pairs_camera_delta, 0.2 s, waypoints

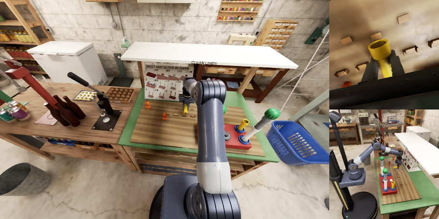R 165 -9 874, 3 74 67, 99 9 -14, 25. Base. Camera 703, 0 -68 -73

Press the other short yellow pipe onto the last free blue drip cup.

position x=+15 y=+1 z=-32 rotation rx=-1.8 ry=+14.7 rz=+0.9 grip=-24 | base forward=+0 left=+0 turn_left=+0.0
